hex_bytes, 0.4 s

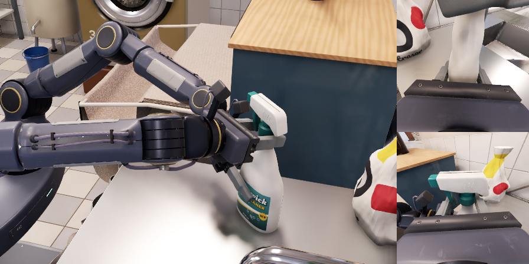R 135 444 672, 83 27 50, 52 -1 -86, 52. L 133 568 657, 47 42 -78, -86 0 -51, 56. Camera 645, 1 55 83, 100 -2 0

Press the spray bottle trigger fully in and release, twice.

8007F27F97EE8047FF46C80080080080080080094F
